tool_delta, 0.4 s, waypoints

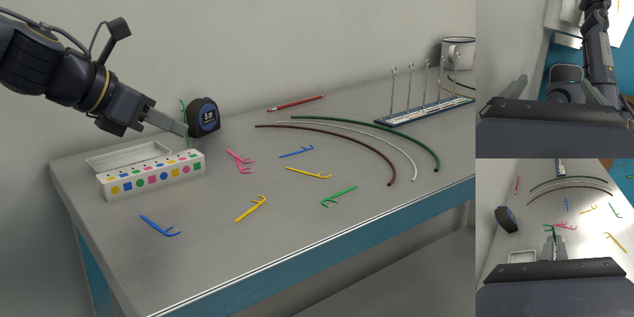R -106 212 643, 69 58 43, 52 1 -85, 5. L -462 -87 538, 13 99 11, 65 0 -76, 110. Camera 1089, -2 39 92, 100 6 0

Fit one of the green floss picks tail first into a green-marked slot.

R497499502499501499495 L500501500
